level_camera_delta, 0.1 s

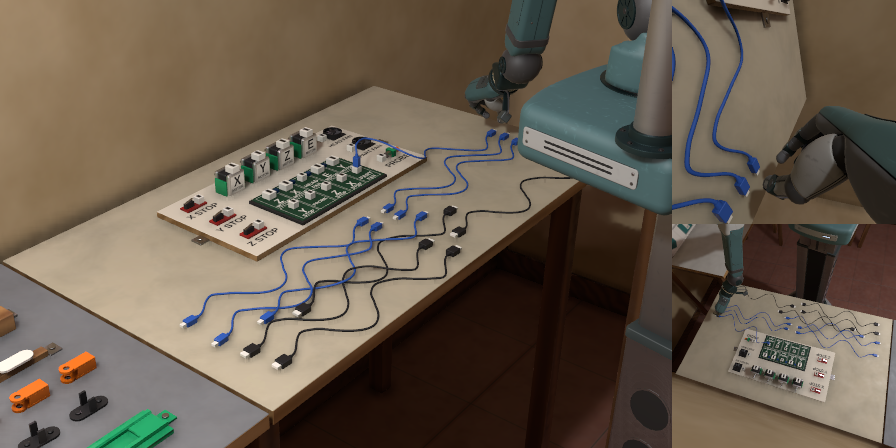R 322 813 1914, 38 80 47, -78 -1 63, 10, tips 15 29 124, 15 64 125, 7 43 74. Base. Camera 867, 0 49 87, 100 1 0

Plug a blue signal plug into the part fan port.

R492512502501498500499t500499500i499500500m500500500
